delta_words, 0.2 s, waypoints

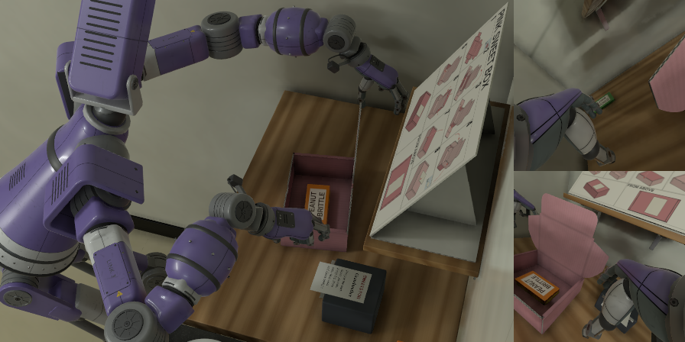R 39 1322 1044, 13 96 26, 99 -14 2, 78, tips 15 0 125, 23 94 126, 6 94 126, -10 40 66. L 255 1345 1467, 4 100 -1, -96 4 28, 71, tips 15 -4 125, 24 -90 126, 6 -90 126, -10 -40 66. Base. Camera 2304, -3 73 68, 100 4 0

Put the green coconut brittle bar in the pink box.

R right 1 down 1 tipaway 0 open 1t500501500m500500500r500500499 L right 15 down 2 near 1 tipaway 2 open 1t500500500i500500500m500499500 B500500500
